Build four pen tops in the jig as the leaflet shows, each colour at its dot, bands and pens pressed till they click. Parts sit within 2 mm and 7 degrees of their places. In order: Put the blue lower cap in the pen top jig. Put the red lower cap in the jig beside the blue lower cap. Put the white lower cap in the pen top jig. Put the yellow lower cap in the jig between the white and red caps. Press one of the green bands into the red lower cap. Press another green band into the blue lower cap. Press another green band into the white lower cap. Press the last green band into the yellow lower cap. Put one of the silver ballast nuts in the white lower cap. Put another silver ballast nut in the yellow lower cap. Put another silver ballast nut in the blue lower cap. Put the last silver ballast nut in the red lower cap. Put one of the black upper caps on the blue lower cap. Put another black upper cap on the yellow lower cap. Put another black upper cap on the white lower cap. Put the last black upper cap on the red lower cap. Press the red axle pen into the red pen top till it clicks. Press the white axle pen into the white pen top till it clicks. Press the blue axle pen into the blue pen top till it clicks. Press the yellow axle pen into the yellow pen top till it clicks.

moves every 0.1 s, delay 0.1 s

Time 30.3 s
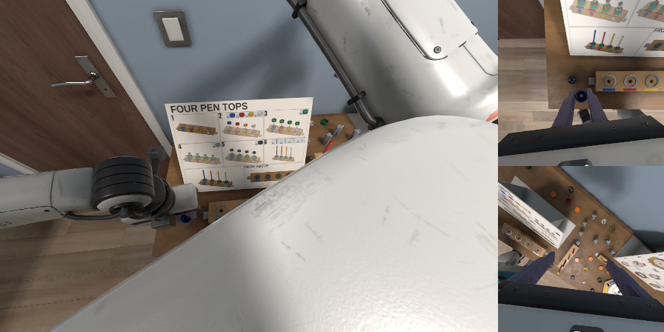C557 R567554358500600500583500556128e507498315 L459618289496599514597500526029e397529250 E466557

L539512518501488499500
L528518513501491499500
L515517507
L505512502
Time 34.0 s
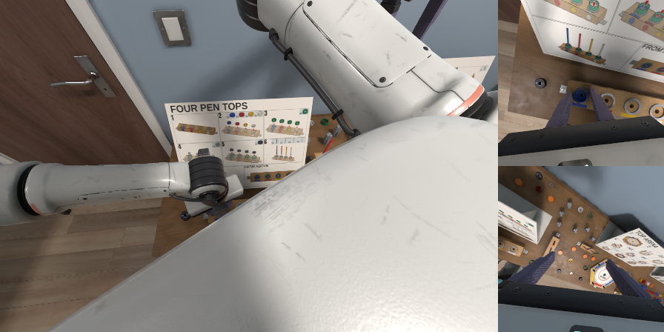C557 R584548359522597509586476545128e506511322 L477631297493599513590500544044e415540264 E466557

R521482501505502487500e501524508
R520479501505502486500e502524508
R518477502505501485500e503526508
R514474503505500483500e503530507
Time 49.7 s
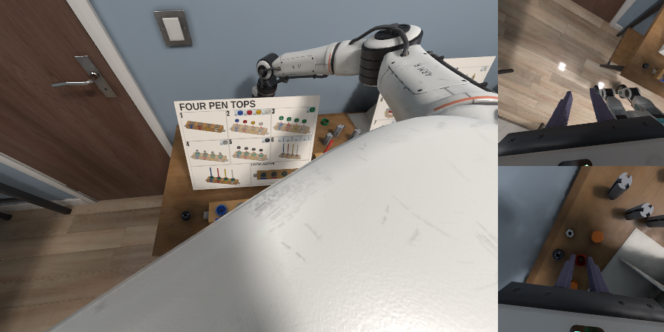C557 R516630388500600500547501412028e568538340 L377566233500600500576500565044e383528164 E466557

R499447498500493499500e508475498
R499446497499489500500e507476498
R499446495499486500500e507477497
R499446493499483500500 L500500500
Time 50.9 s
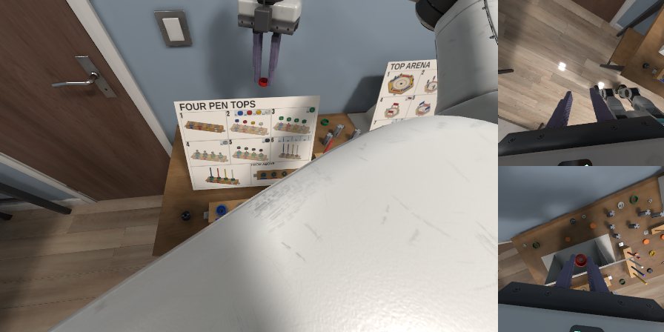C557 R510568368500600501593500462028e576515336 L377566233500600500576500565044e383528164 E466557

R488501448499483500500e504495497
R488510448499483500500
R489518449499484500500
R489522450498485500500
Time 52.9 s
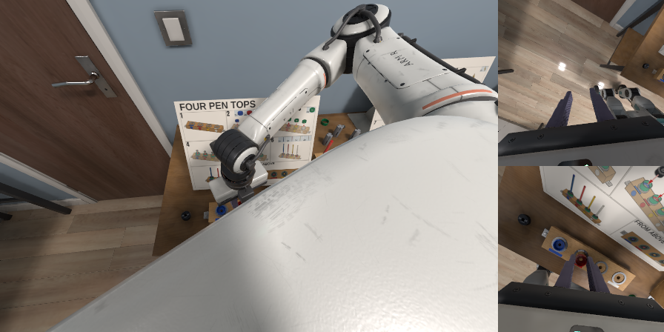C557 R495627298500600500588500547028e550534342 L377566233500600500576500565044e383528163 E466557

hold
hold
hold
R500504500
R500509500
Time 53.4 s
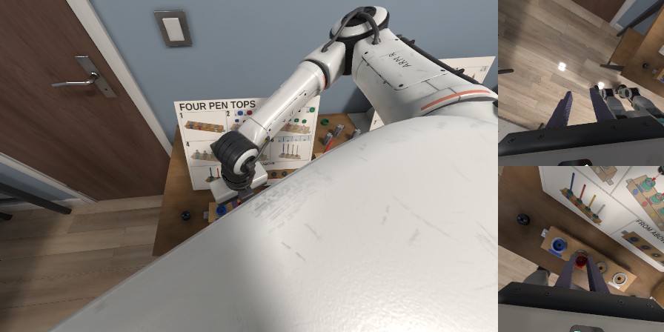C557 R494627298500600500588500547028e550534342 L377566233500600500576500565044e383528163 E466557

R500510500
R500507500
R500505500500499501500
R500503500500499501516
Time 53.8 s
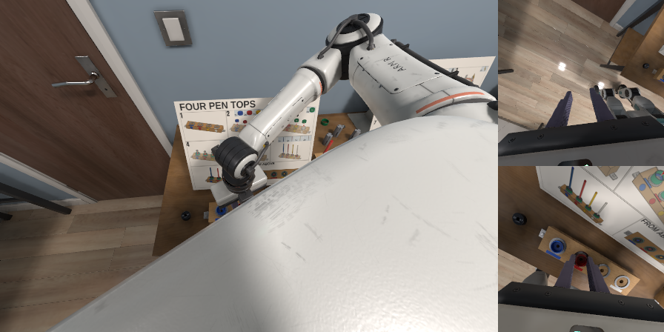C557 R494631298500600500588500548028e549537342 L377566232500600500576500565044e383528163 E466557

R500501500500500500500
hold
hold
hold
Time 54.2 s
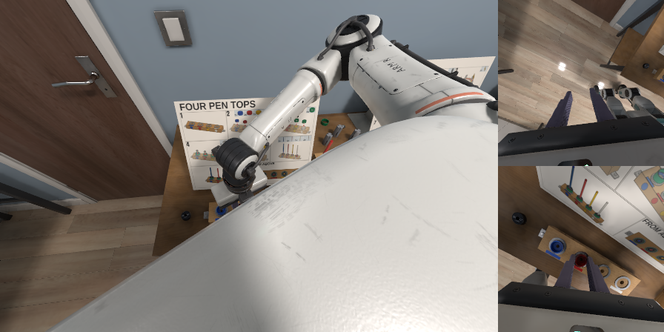C557 R494632298500600500588500548039e549537342 L377566233500600500576500565044e383528163 E466557

hold
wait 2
R500492500
R500481501
R502466503
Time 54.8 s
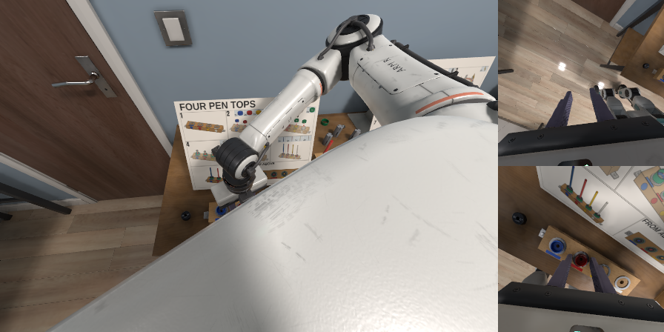C557 R494630298500600500588500548044e549536342 L377566232500600500576500565044e383528163 E466557

R504455506500501500500
R507451511500502500500
R511451517500504499500e529471495
R514454522500505499500e535476493
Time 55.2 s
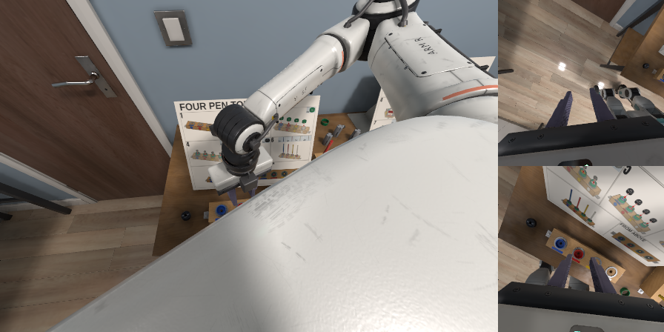C557 R496612301499600500589501546044e557526341 L377566233500600500576500565044e383528164 E466557

R516457526500506499500e539481491
R519460531500507499500
R521463534500507499500
R523466536500507500500
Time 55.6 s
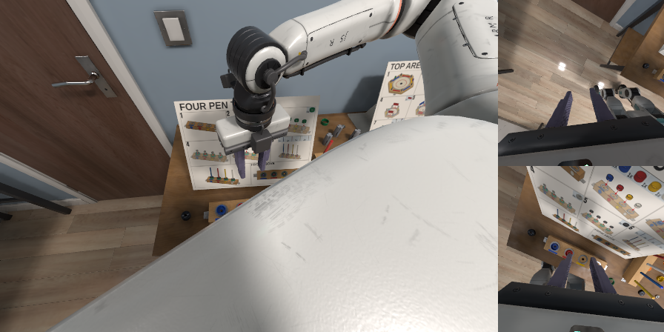C557 R504591314500600500593500537044e578517336 L377566233500600500576500565044e383528163 E466557

R523469539500508500500
R524473540500508499500
R525475541500508499500
R525477543500508499500e518500490
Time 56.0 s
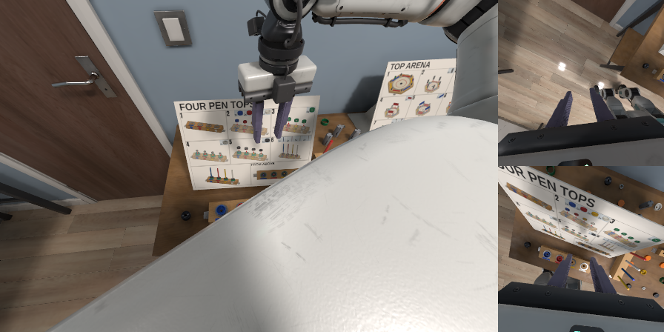C557 R513579328499600500596501528044e589518331 L377566233500600500576500565044e383528163 E466557

R526480544501507499500
R527485545501507499500
R527489546501507499500
R529496546501506499500
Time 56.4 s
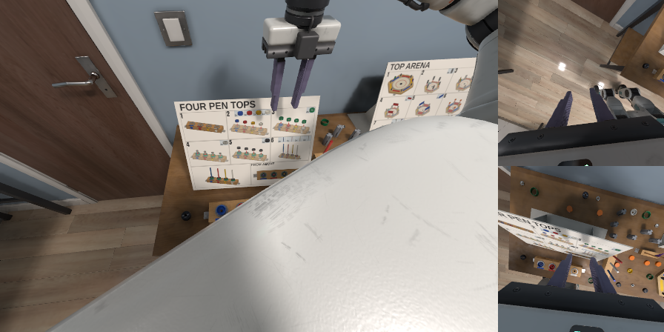C557 R525570347499600500599501517044e596520327 L377566233500600500576500565044e383528163 E466557

R531502546501505499500
R532508544501504499500
R533514542501504499500
R534519540501504499500e505505497
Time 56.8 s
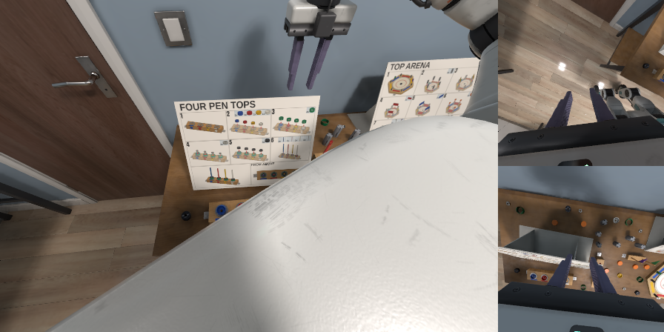C557 R538570366499600499600501509044e598522326 L377566233500600500576500565044e383528163 E466557

R535522538501503499500e503503498
R534525536502502499500
R533528534502502499500
R532533532501503499500
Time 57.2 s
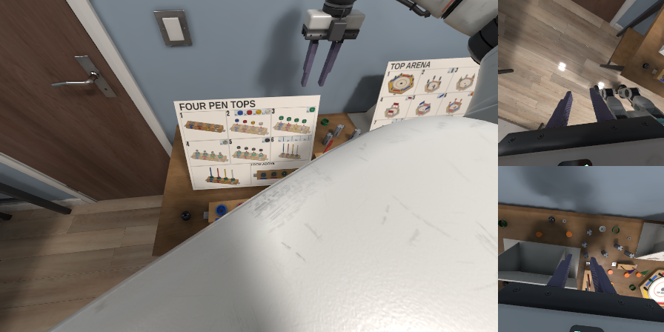C557 R553579382499600499600501505044e600524325 L377566232500600500576500565044e383528163 E466557

R530537529
R527542525501502499500
R523546522501503499500
R519549518501503499500
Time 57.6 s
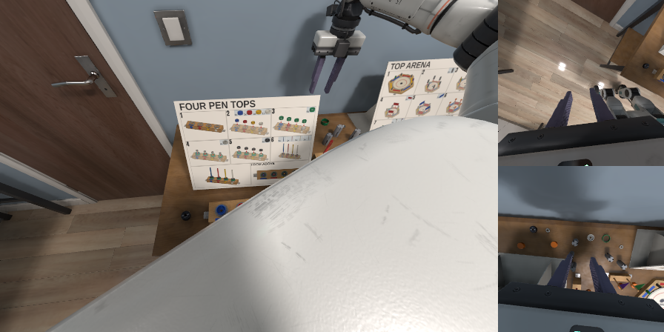C557 R566594394499600499600501501044e598528327 L377566233500600500576500565044e383528163 E466557

R516551515502503499500
R512553511502503499500
R508554508501502500500e487514508
R504549505501501500500
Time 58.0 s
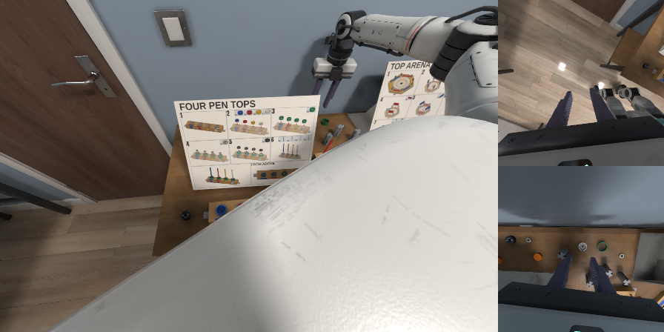C557 R573616401500600500600500496044e594534330 L377566233500600500576500565044e383528164 E466557

R502541503
R501528501
R500516500
R499507500
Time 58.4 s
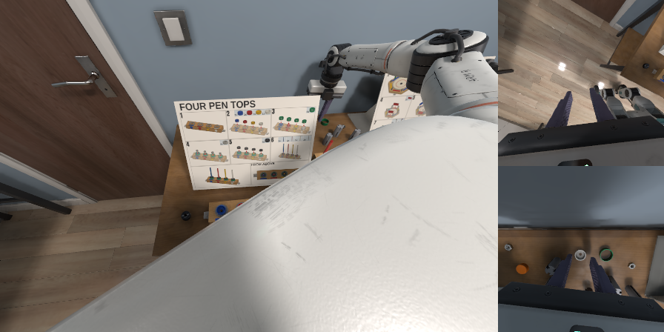C557 R574633402500600500600500496044e588540333 L377566232500600500576500565044e383528163 E466557

R500504500
hold
hold
hold
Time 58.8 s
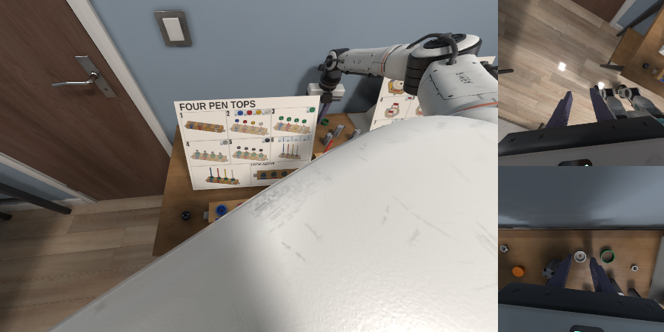C557 R574636402500600500600500496044e588541333 L377566232500600500576500565044e383528163 E466557

R499504503
R498509504
R498509503
R500505501
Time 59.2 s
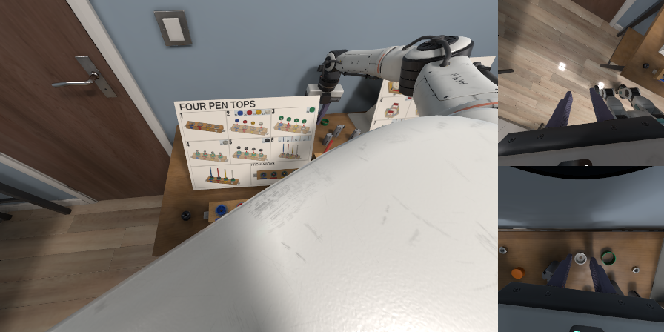C557 R574638403500600500600500496044e586542334 L377566232500600500576500565044e383528164 E466557

hold
hold
R500500500500501500460
R500500500500501500460
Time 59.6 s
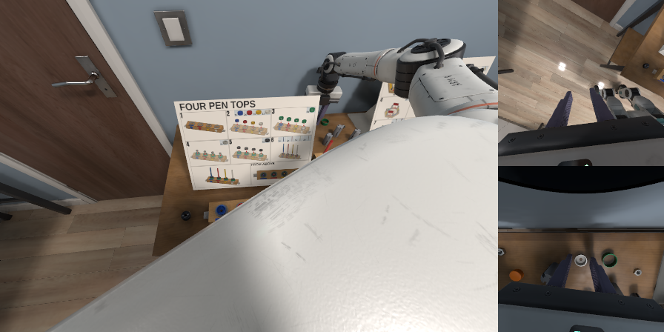C557 R574639403500600500600500495044e585543334 L377566233500600500576500565044e383528163 E466557

R500500500500500500460
R500500500500499500470
hold
hold
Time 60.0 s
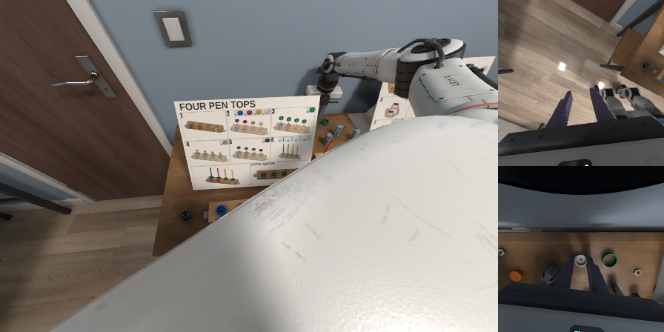C557 R574639403500600501600500496029e585543334 L377566233500600500576500565044e383528164 E466557

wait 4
R500492500
R500482499
R501468494
R502458488499499500500
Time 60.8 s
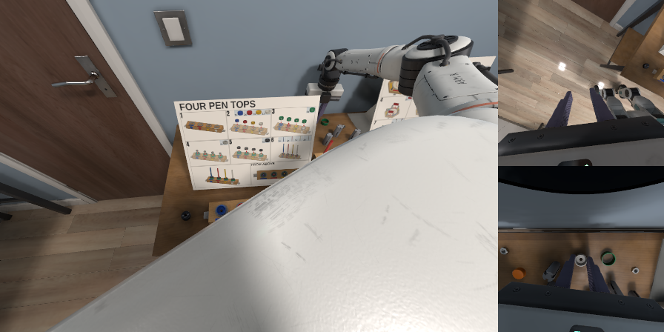C557 R574635403500600501600500496029e587541333 L377566232500600500576500565044e383528163 E466557

R503456479499497500500
R503459470499495500500
R503464463499494500500
R502468458499494500500
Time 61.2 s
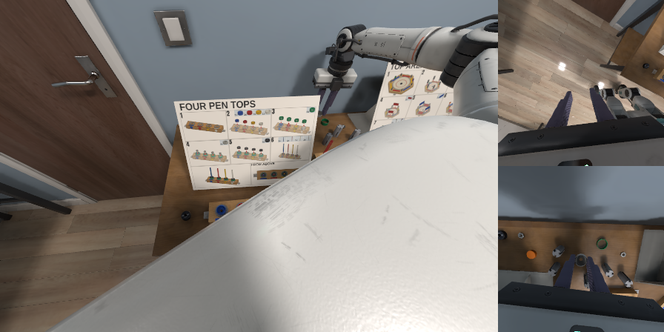C557 R575617394500600501600500500029e601534325 L377566232500600500576500565044e383528163 E466557

R501473454499493500500
R500477452499493500500
R497480450498493500500
R493482450498493500500
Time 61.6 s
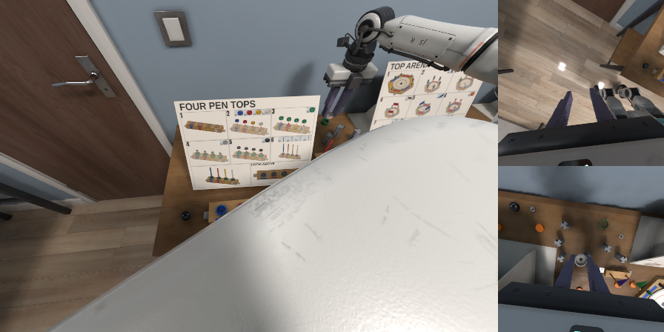C557 R575604375500600502600499510029e615535310 L377566233500600500576500565044e383528164 E466557

R487483451498493500500e513509477
R482484453498494500500e509510483
R475488455498494500500
R468492458498493501500
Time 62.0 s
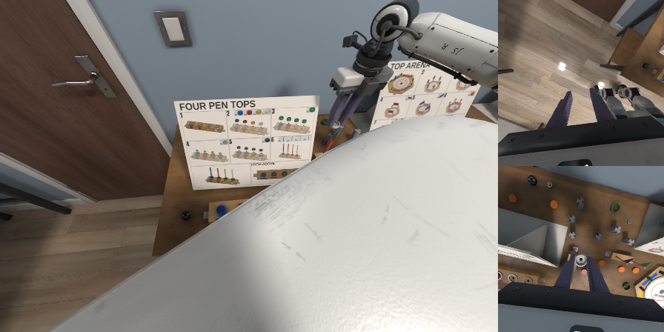C557 R570597354501600502598499519029e621539300 L377566232500600500576500565044e383528164 E466557

R462497463498493501500
R458501467498494500500
R455506472499494500500
R452510475499494501500
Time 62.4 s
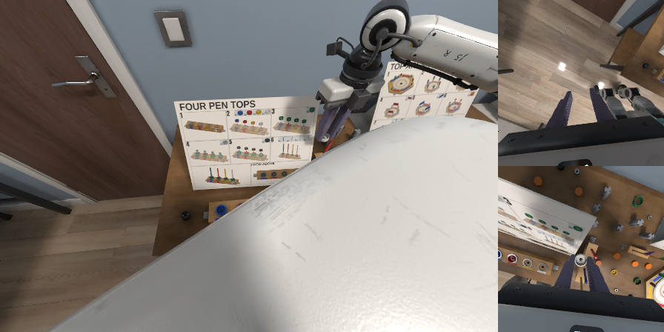C557 R554595338501600501596499528029e620537303 L377566233500600500576500565044e383528164 E466557

R451513478499494501500
R451515481499494501500
R451517483499494501500e459488539
R451518484499494501500e455486537
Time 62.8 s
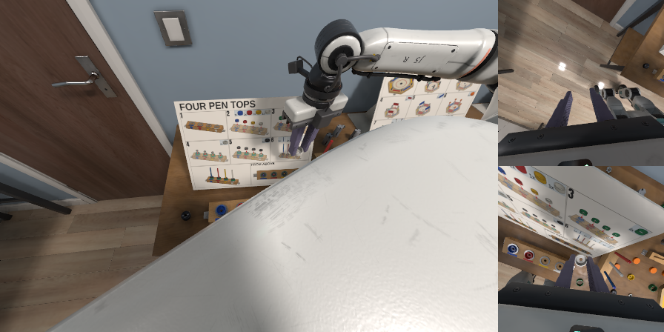C557 R534600329501600501593499537029e608532319 L377566232500600500576500565044e383528164 E466557

R452520486499495501500e450491534 Le501498499
R453522488500496501500
R459523489500497501500
R467522491499498501500
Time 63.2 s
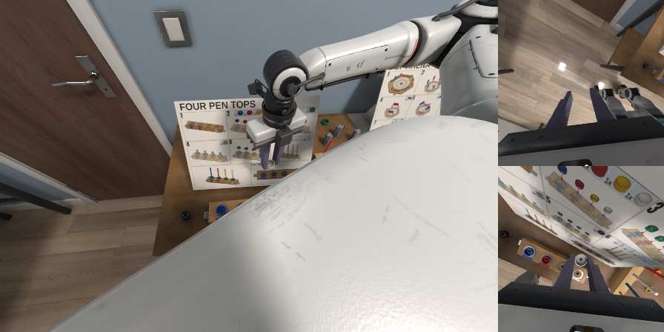C557 R513608323501600501590499544029e586528334 L377566233500600500576500565044e383527163 E466557

R478518495
R489513498500499501500
R496506499
hold
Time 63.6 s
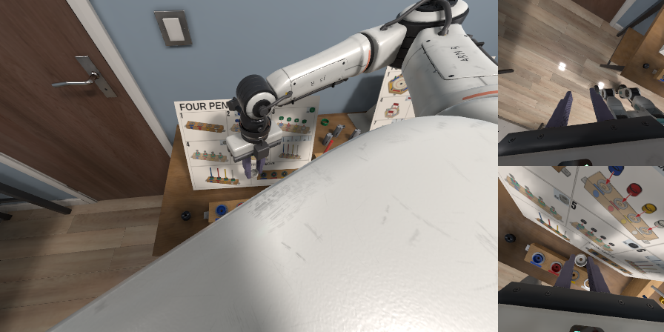C557 R503616320501600500589499546029e574531339 L377566232500600500576500565044e383527163 E466557

hold
B500500499
B500500492
B500500480
B500500465
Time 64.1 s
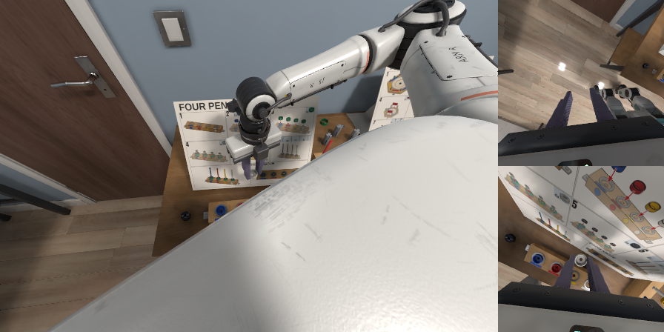C557 R503616320500600500589500546029e574531339 L377566233500600500576500565044e383527163 E466557

R501501500 B500500451
L501500502 B500500441
R501500500 B500500434
B500500430
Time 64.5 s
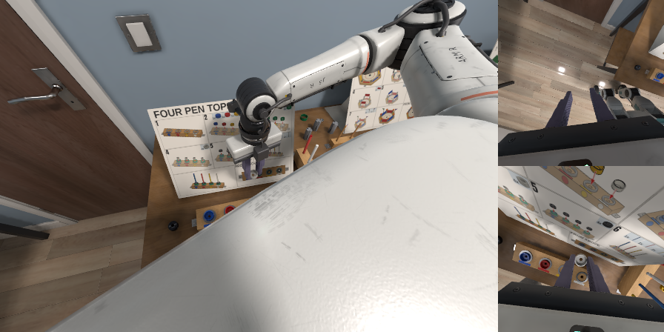C557 R503616320500600500589500546029e574531339 L377566233500600500576500565044e383527163 E466557

B500500429
R500500500 B500500431
B500500437
B500500446
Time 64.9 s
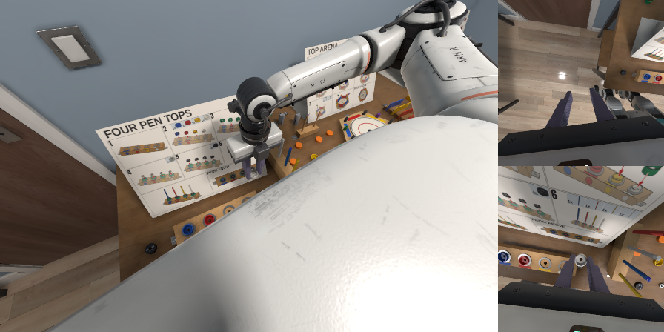C557 R504616320500600500589500546029e574531339 L377566233500600500576500565044e383527164 E466557

B500500458
L499500499 B500500472
R499500500 B500500487
L499500498
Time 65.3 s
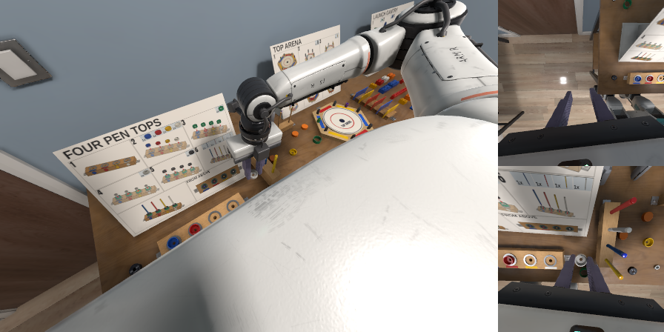C557 R503616320500600500589500546029e574531338 L377566233500600500576500565044e383527164 E466557

hold
hold
R500500500
hold
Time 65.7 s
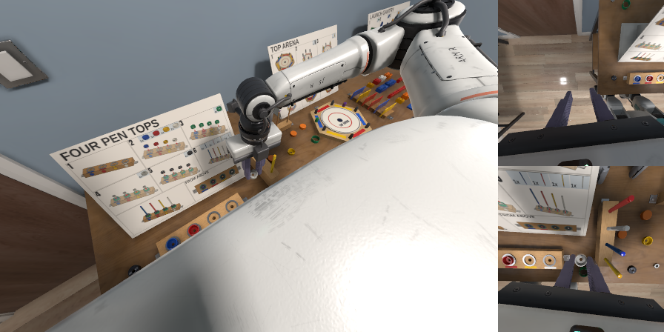C557 R503616320500600500589500546029e574531339 L377566232500600500576500565044e383527163 E466557

hold
R496501495500499500500
R491502488500498500500
R483503478500495500500
R476505470500491500500
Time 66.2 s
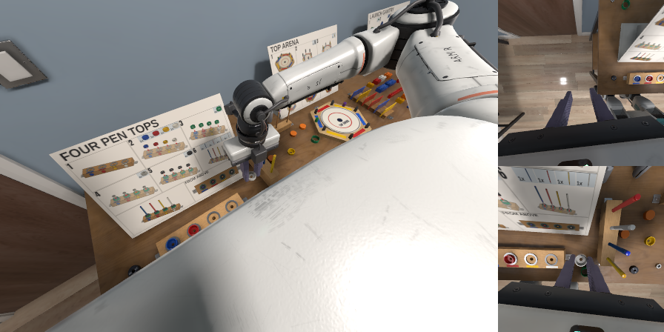C557 R501617318500600500588500547029e571531340 L377566232500600500576500565044e383527163 E466557

R472508466500490501500
R472510467499491501500
R479514474499493501500
R486517483500496501500e474509498
